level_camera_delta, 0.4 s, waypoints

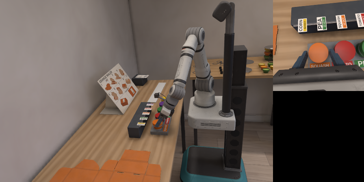R 43 661 1045, -51 85 14, 27 0 96, 66. Base. Camera 730, -5 39 92, 99 13 0

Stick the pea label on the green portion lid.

R500492500500500500507 B500500500
